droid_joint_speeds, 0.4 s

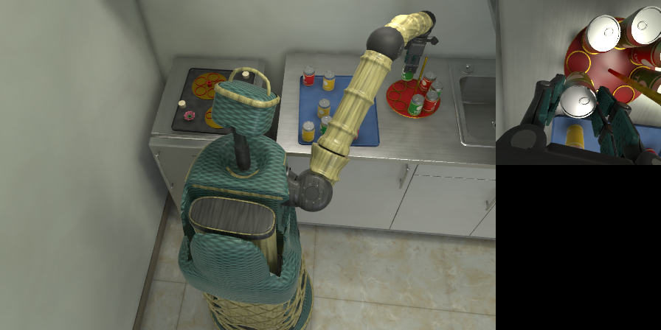R joints 131 18 -15 70 1 -60 68, 860 -558 145, -1 0 -100, -100 2 1, 51. Torso joints 654. Base. Camera -691 -262 1602, 52 18 -83, 21 -98 -8

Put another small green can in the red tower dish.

[-0.14, 0.09, 0.01, -0.15, -0.01, 0.01, -0.09, 0.63, 0.000, 0.000, 0.000, 0.000]
